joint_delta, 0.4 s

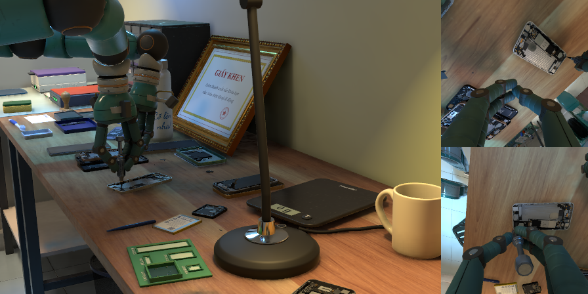R joints 118 55 -94 101 97 -72 52, 506 -108 62, 0 0 -100, 95 31 0, 3, tips 0 -10 144, 12 8 146, -12 12 145. L joints 108 27 -70 46 -81 95 -95, 581 20 56, -28 -12 -95, -70 -65 29, 0, tips 0 4 144, 12 -4 146, -12 -5 146. Torso joints 384. Base. Camera 172 -1256 391, 43 87 -25, 90 -45 -2

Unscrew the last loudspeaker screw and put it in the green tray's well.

R502501502500503497502497t500520489i500489495m500479489 Lt500498500i500501499m500501500 B500500500
